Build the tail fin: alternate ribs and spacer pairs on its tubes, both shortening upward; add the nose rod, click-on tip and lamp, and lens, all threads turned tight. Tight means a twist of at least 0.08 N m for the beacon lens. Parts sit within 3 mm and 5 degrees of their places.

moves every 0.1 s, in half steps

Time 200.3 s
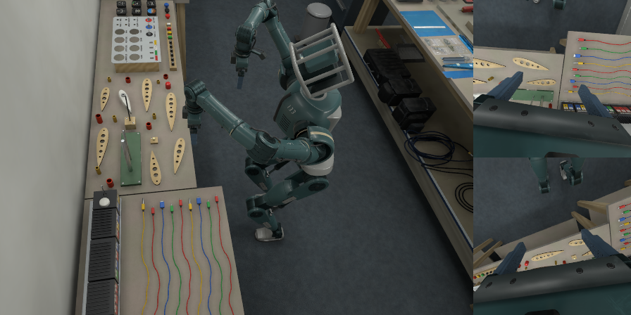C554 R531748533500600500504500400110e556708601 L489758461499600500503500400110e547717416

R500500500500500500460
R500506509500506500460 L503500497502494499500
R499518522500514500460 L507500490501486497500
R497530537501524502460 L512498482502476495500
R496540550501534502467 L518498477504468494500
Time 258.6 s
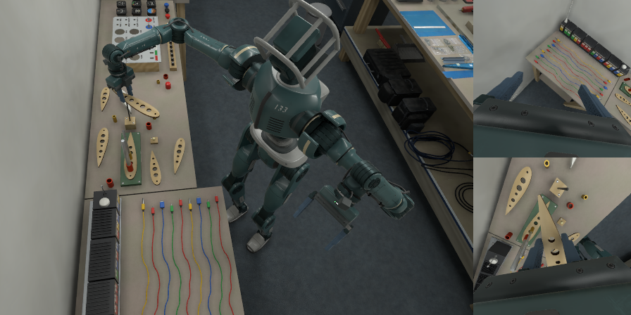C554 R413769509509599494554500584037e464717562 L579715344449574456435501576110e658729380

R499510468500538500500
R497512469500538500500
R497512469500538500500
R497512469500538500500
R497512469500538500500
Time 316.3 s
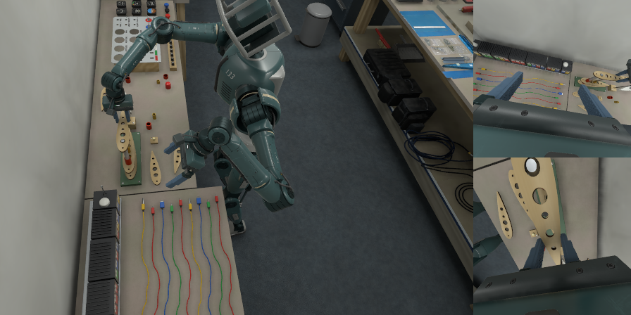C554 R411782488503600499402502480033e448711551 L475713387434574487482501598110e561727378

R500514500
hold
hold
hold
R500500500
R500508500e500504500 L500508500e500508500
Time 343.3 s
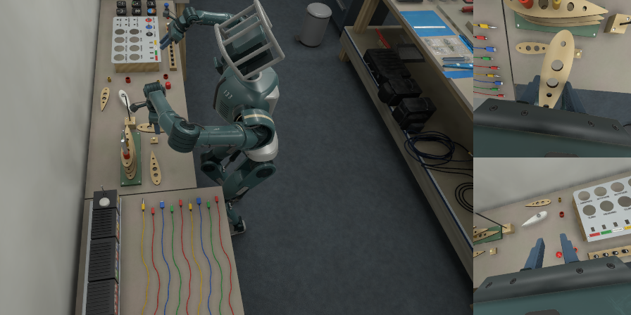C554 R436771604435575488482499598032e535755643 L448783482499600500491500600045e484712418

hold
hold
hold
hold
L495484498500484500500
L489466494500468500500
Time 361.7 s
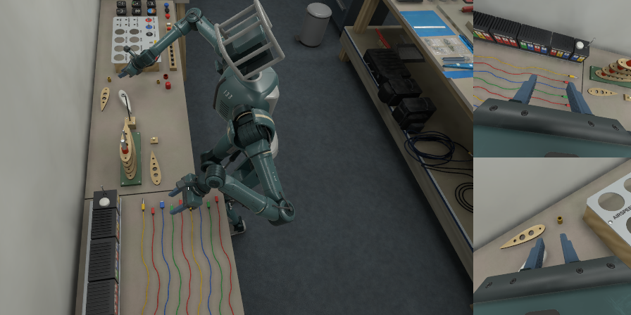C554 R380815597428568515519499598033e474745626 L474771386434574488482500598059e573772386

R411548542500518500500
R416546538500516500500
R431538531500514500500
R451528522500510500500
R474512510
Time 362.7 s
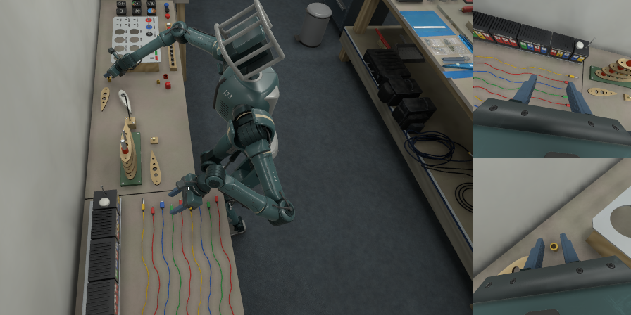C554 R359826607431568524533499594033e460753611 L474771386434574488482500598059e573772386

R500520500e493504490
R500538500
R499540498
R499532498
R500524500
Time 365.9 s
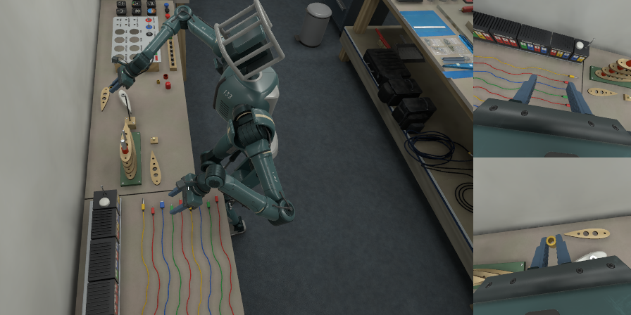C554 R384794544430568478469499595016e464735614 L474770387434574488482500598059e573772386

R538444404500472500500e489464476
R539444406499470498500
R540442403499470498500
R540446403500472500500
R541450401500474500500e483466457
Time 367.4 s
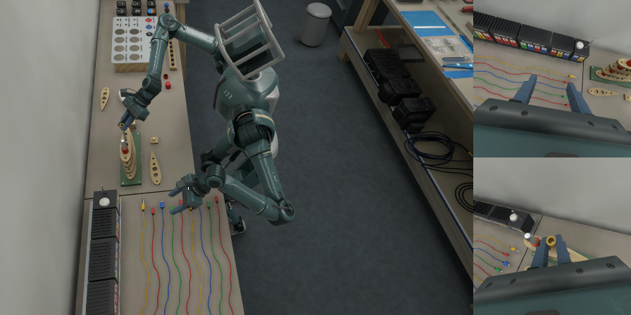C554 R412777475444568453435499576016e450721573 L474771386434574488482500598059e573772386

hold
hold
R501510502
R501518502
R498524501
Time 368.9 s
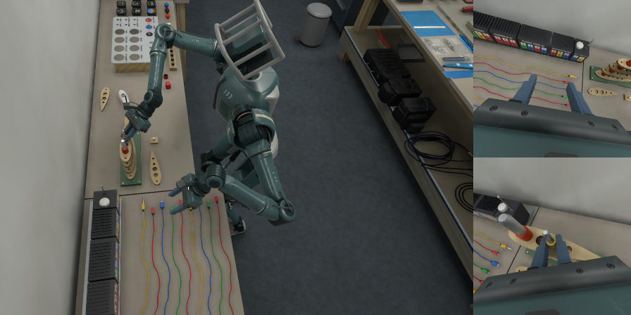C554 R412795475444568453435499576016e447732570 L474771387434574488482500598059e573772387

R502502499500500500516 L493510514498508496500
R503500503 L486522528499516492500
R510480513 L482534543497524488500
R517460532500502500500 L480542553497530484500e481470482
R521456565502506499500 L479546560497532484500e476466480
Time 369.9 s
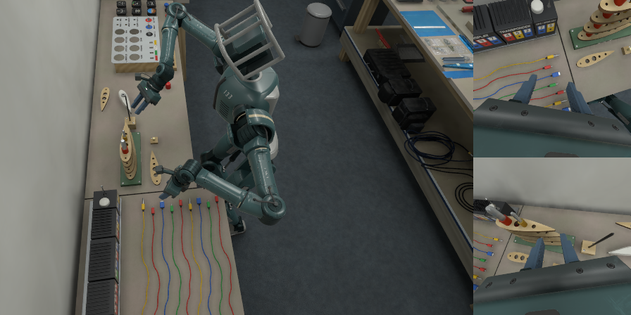C554 R420782508440570461445500583032e457723599 L464791412455589511532504595059e560751378

R517474615504514498500e562496599 L478546558495532485500
R518474613501514497500e572502597 L479544556495532485500
R518472614501514497500e583510597 L479546556493534485500e412462500
R517472615501514497500e589522591 L479546556492532486500
R517470615503514497500 L477546556491532489500
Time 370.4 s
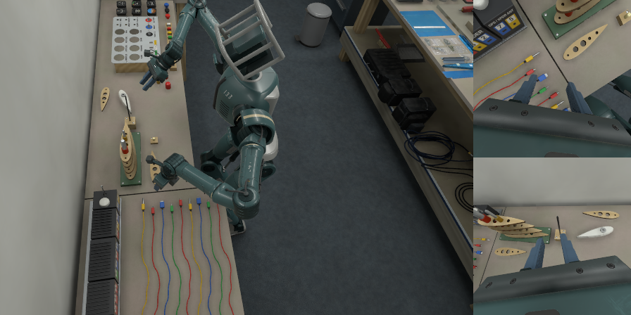C554 R425774538437571469456500590032e477725625 L458804427472595516559503581059e537739377

R517472615503514497500 L477544556489532490500
R518474613502514499500 L478546554489532490500
R518474614502514499500 L477546552487532491500
R519480616503514497500 L477544552487532491500
R517486617503514497500 L477542552487532491500
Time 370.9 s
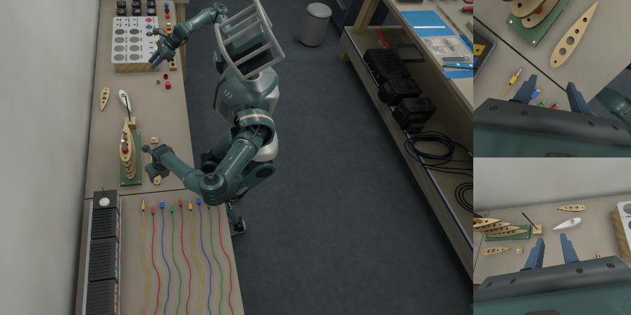C554 R430768568435572478467499594032e503742641 L451816442486598511580505559059e511734384

R516494620501514497500e590588514 L477544552486534489500
R517502622501514497500 L477546552487534491500
R519510616501514497500 L476544550487532491500
R519516610503516497500 L479540547487530491500e431510562
R514514590501512497500 L482534539490524493500e446510555
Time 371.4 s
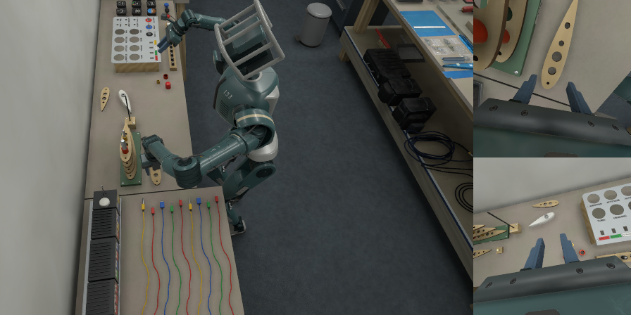C554 R435770598434574486479499598032e525763642 L445827455498600501595502532059e488737400

R511510568501508497500 L486524528494518496500
R507506534502506499500 L492512512
hold
L500500500500500500500
hold
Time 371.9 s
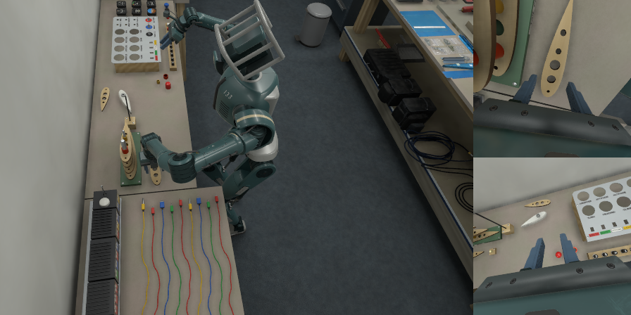C554 R436771604434574489482499598032e530767641 L444830458499600499596501527059e484738405

hold
hold
R497498499
hold
hold
hold
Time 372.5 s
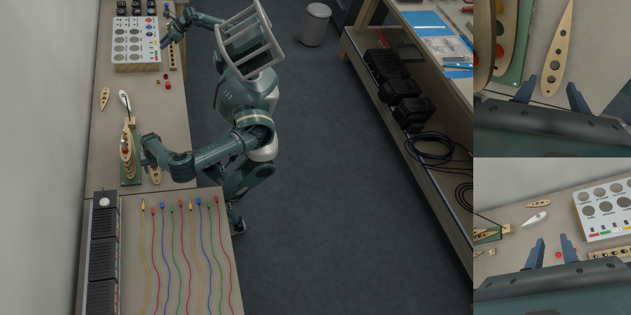C554 R436771604434575489482499598032e529767641 L444830458499600499596501527059e484738405

L499516498
L499532498
L500534500
L500528500
L500522500
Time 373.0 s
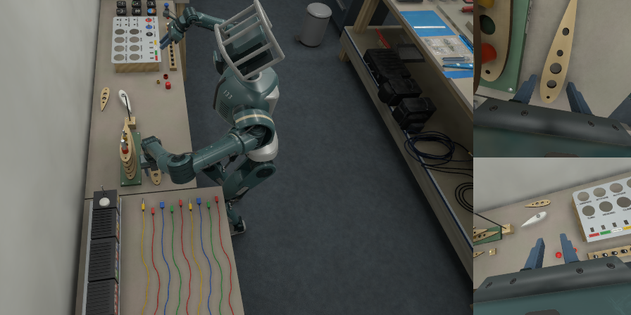C554 R436771604434574489482499598032e529767641 L444836458499600499596501527059e482742406

L500516500
L500508500
hold
hold
L502500499500500500471
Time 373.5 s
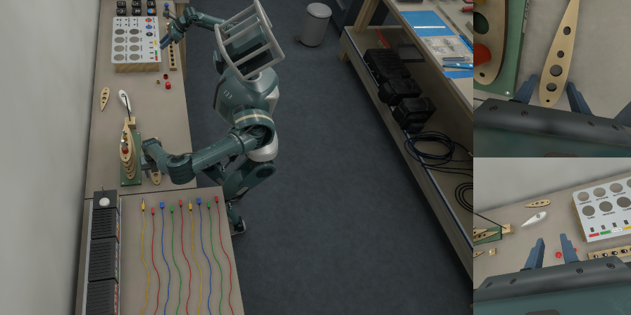C554 R436771604434574489482499598032e529767641 L444838458499600499596501527059e482743407

hold
hold
hold
hold
hold
L498478501
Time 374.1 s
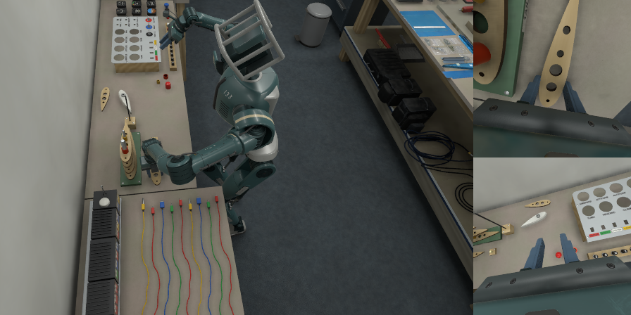C554 R436771604434574489482499598032e529767641 L444838458499600499596501527044e482743406

L498452501
L494426501500502500500
L490408502
L487396501500502500500e514442496
L487392501500504500500
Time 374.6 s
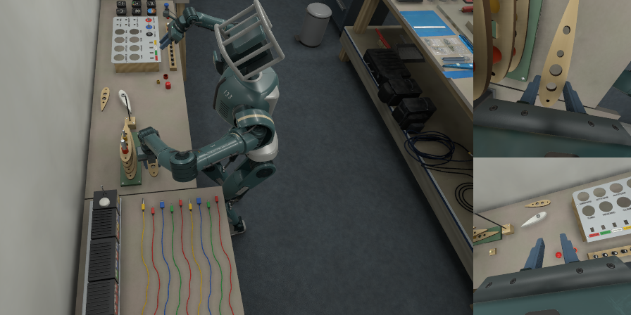C554 R436771604434574489482499598032e529767641 L442818458499600500597501526044e485733404

L489394500
L487394501499504498500
L486394502
L481394502500504500500
L469402503500504500500
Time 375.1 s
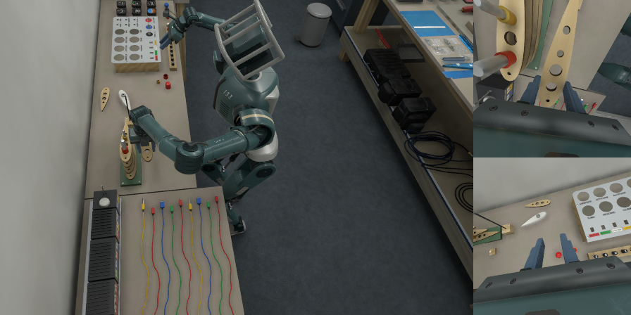C554 R436771604434574489482499598032e530766641 L438789458499600500597501523044e489721404

L450414505500504500500e489466534
L424442508500504500500
L410470510500504500500
L418494508500504500500
L439506506
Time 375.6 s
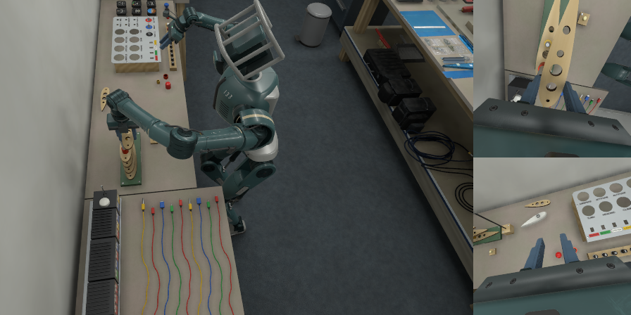C554 R436771604434575489482499598032e529767641 L420776460500600500598500519044e481718417

L470506502
L490502502499500503500
hold
hold
L499510498
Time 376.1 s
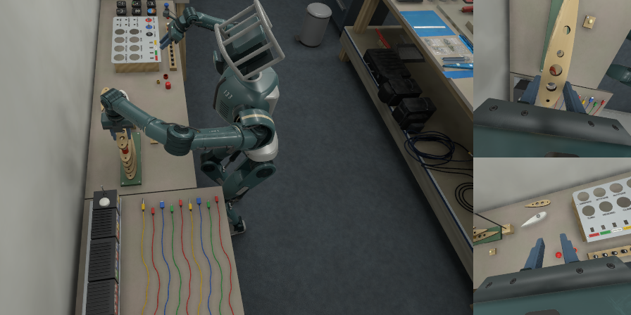C554 R436771604434574489482499598032e529767641 L416776461499600499598501519044e479720419

L499520498
L500524500
L500524500
L500528500
L500532500
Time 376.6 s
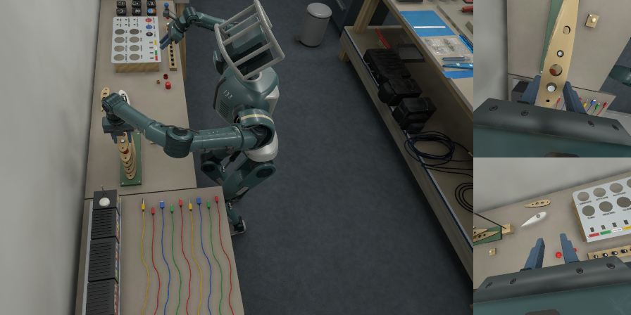C554 R436771604434574489482499598032e529767641 L416783461499600499598501519044e479722419

L500534500
L500534500
L502528499
L500518500502500499500
L500508500
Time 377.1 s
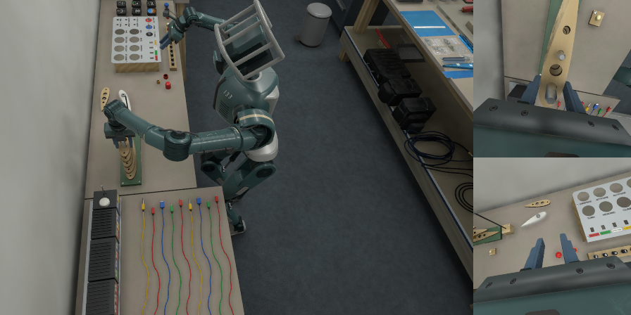C554 R436771604434574489482499598032e529767641 L416790460499600500598501519044e478726418

hold
hold
R500524509498506496509e507512497 L500500500500500500513
R499552518499512494500e513512494 L500496500
R496578526500520489500e521508497 L500476500
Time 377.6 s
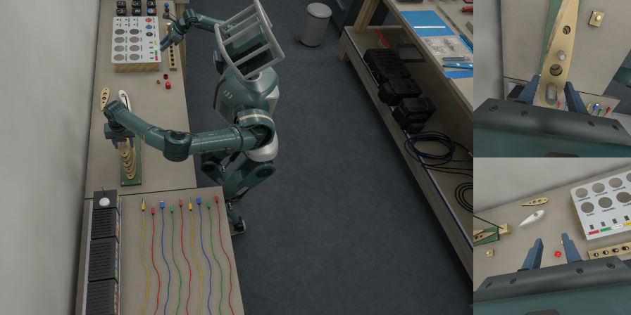C554 R436776606435576491486500599041e531768640 L416790460500600500598500519055e478726418

R497598532499526487500e518502496 L500454500503496501500
R497606537498528486500e514500498 L500442500508484503500
R499606536498528486500e506498499 L503448497511472504500
R498604534500526485500e496482506 L513460485513468505500
R500606533501526487500e483458512 L526474471514466507500
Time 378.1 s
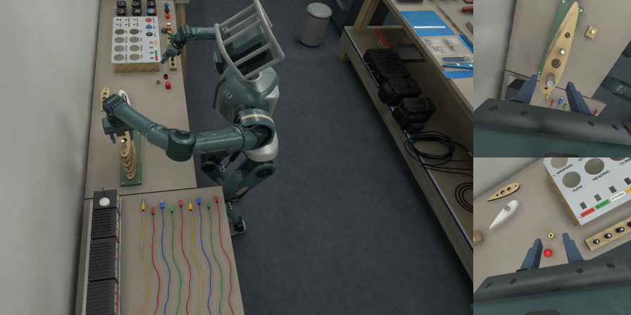C554 R435803615445584505511502599041e533767640 L417778459496600507594501535057e482721414

R499604531501528487500e466438517 L539486454513466509500
R500598529499526487500e452438515 L545494445511468510500
R500578524498520490500e456456509 L548496441511468510500
R499558518499516492500e460472505 L549494443513466509500
R500528509e477484502 L549494443513468509500e580506440
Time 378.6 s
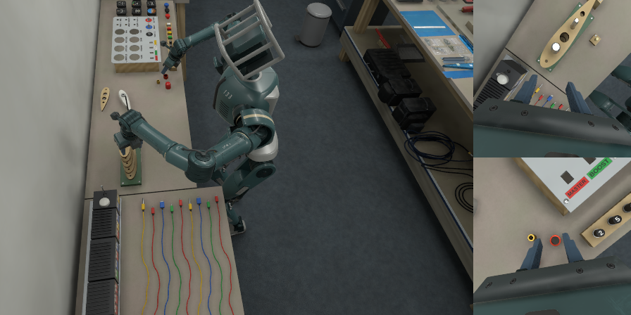C554 R435826622457589514532500595041e523754643 L429775445482597515578504562057e501721394

L548496441513468509500
L549496438513466509500
L547496439510468508500
L547496439509468509500
L547494439509466511500
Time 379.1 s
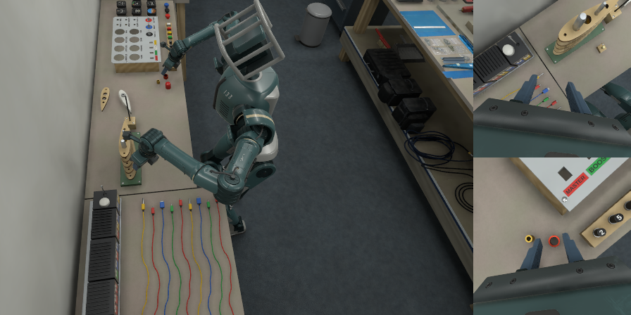C554 R434827623457589515532500595041e522753643 L442774429468593518555503583057e524727381

R500500500 L548494437508466514500
L548494437506468513500
L548494437504468514500
L546494436502468514500
L547494435502466514500
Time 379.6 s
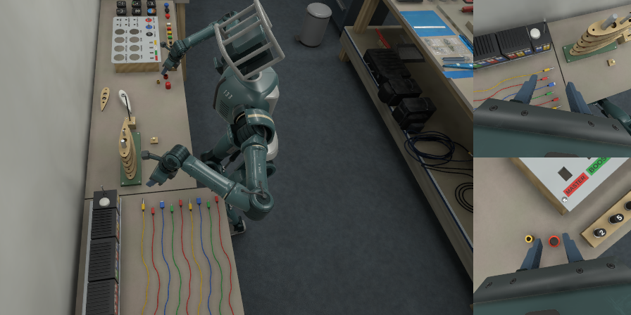C554 R434827623457589515532500595041e522753644 L455773412451587511527503596057e549741376

L547494435502466514500
L547494435502468514500e575568517
L547494435502468514500e567570522
L547494435503466516500
L546494437502468514500
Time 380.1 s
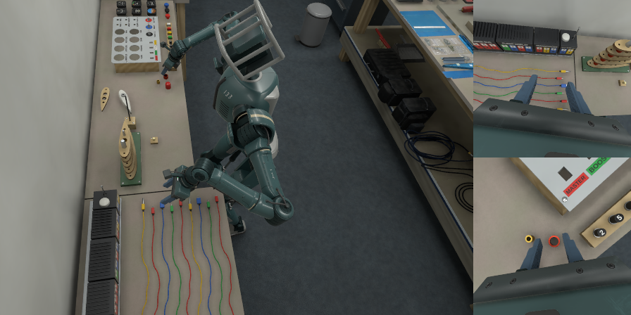C554 R434827623457589515532500595041e522753643 L468771395438578496496502600057e569760381

L537496451500476511500
L526498464501482508500
L513498481500490504500
hold
hold
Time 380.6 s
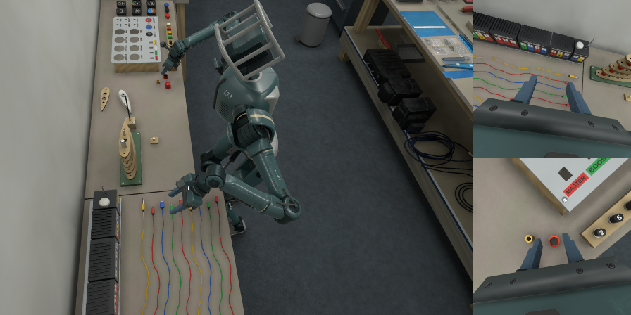C554 R434827623457589515532500595041e522753643 L474770387434574487482501598057e576766386

hold
R500518500
R500536500e474482501
R501540502
R503534501
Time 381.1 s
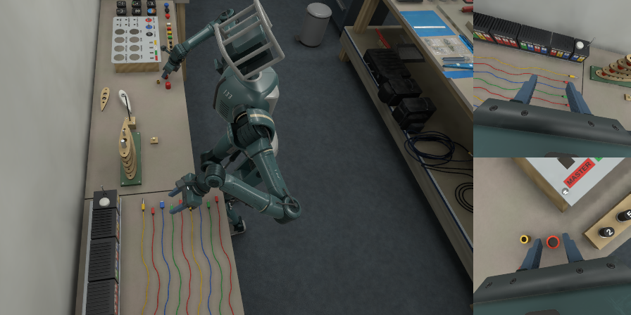C554 R434834623457589515532500595041e518751644 L474770387434574487482501598057e576766386

R502524499
R500518500
R500510500
R500504500
hold
R500500500500500500476
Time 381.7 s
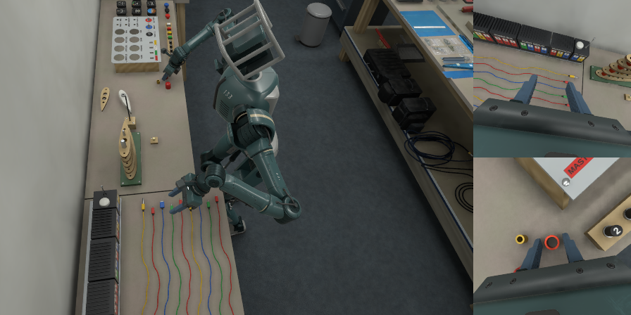C554 R435837623457589515532500595041e515750643 L474770387434574487482501598057e576766386

hold
hold
hold
hold
hold
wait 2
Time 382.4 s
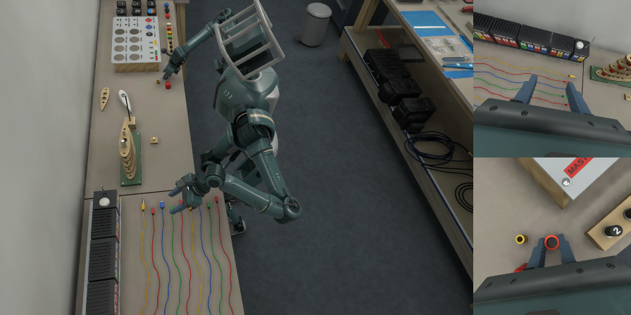C554 R435837623457589515532500595026e516750643 L474770387434574487482501598057e576766386

R499480494e503490501 Le500502500
R498458481500498500500e505488502
R496448451499492498500
R489450422500484500500
R484450402500482500500
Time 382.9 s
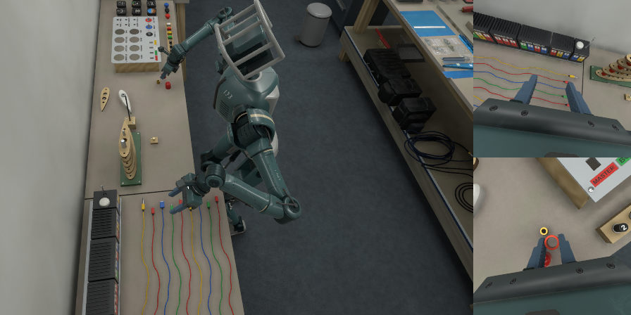C554 R433826611456589512525499597026e515748643 L474770387434574487482501598057e576766386

R485452399500482500500
R486450396500480500500
R488450396500480500500
R488450396500480500500
R486450396500480500500
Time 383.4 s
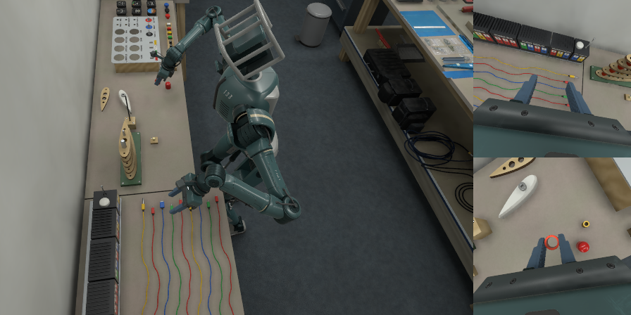C554 R430813583455589504508499600026e500747640 L474770387434574487482501598057e576766386

R486450396500482500500e422478467
R487450398498482501500e419472462 Le500504500
R489450397498482501500
R490452399499480498500
R489450397499480498500
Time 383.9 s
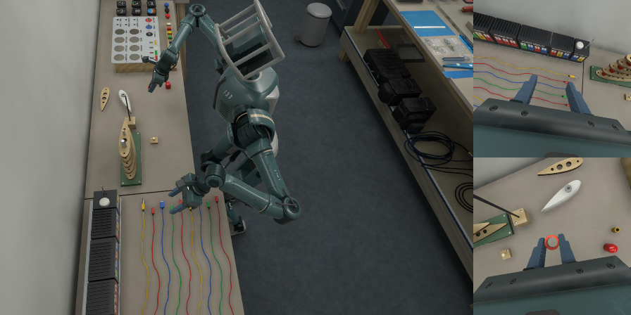C554 R426799556455589496490499599026e479740629 L474770387434574487482501598057e576766386

R487448398500480500500e429462435
R488450400500482500500
R487450398500482500500
R489450397498480501500
R490452399498480501500
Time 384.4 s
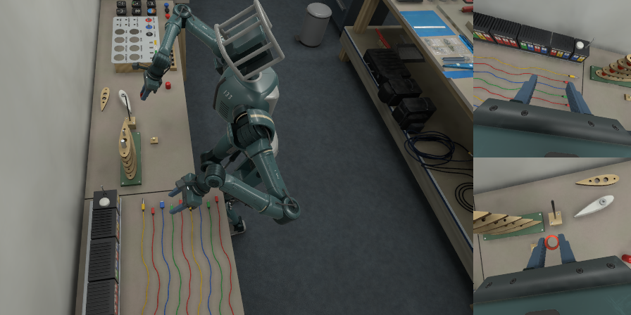C554 R423786529456589488473499596026e461731610 L474770387434574487482501598057e576766386

R488452400498482501500e460468421
R487452398500482500500e465466417
R487456394501480502500e468472414
R488464391500480500500e471482412
R489476393498480501500e478490411
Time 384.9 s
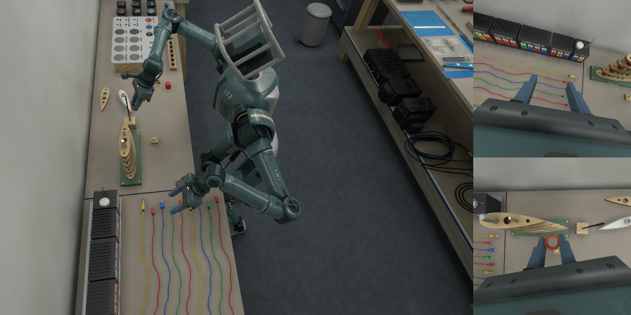C554 R420775501459589481456499590026e452724588 L474770387434574487482501598057e576766386

R488486389498480501500
R489494387498480501500
R489502387498480501500
R487508388499478503500
R488510396499480503500
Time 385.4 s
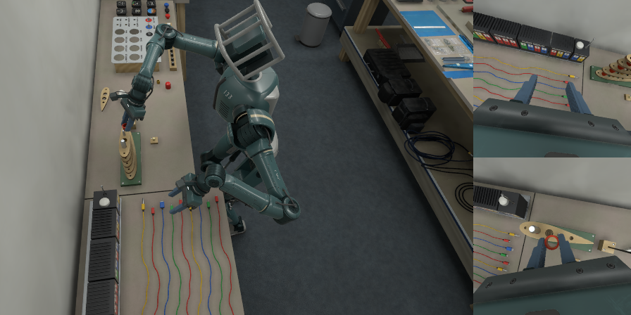C554 R417775471463589474440499580026e449726561 L474770387434574487482501598057e576766386

R490506415498484501500
R492504438500488500500
R495502469
hold
R498500501
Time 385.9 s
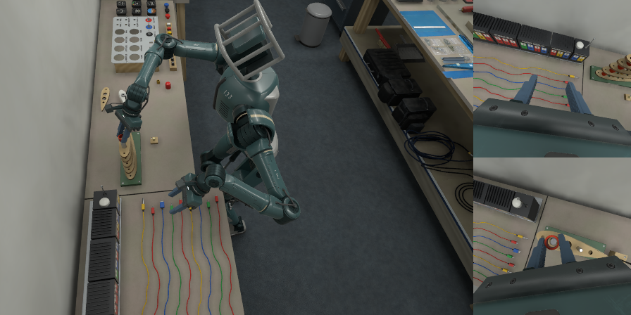C554 R416775460465589471434499576026e450728549 L474770387434574487482501598057e576766386

hold
hold
hold
R500510500498500501500
R500520500
R500526500
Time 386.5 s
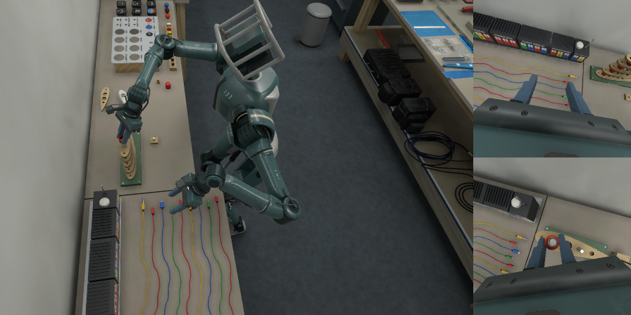C554 R415778460465589470435499576026e450730549 L474770387434574487482501598057e576766386

R500528500
R500536500
R500540500
R500534500
R500520500
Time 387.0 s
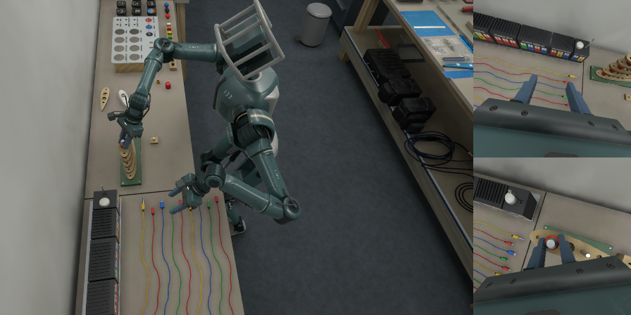C554 R415787460465589470434499576026e449734549 L474770387434574487482501598057e576766386

R500510500
hold
hold
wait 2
R500500500500500500516
hold
